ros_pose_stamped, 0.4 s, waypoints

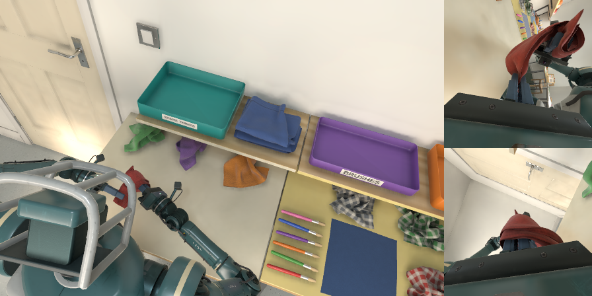R 378 108 217, 34 92 19, 58 -5 -81, 4. L 336 150 137, -1 -95 -33, -52 -27 81, 4. Base. Camera -83 -305 1167, 59 14 -80, 33 -94 7
right_pose: {position: {x: 0.3775, y: 0.1082, z: 0.2165}, orientation: {x: -0.633, y: -0.077, z: -0.353, w: 0.685}}
right_gripper: {position: 0.0038}
left_pose: {position: {x: 0.3358, y: 0.1497, z: 0.1374}, orientation: {x: 0.783, y: -0.222, z: 0.153, w: 0.560}}
left_gripper: {position: 0.0038}
base: {forward: 0.0000, left: 0.0000, turn_left: 0.000}

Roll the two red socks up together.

right_pose: {position: {x: 0.3782, y: 0.1086, z: 0.2166}, orientation: {x: -0.637, y: -0.013, z: -0.282, w: 0.717}}
right_gripper: {position: 0.0000}
left_pose: {position: {x: 0.3264, y: 0.1498, z: 0.1571}, orientation: {x: 0.802, y: -0.117, z: 0.067, w: 0.582}}
left_gripper: {position: 0.0003}
base: {forward: 0.0000, left: -0.0001, turn_left: 0.000}
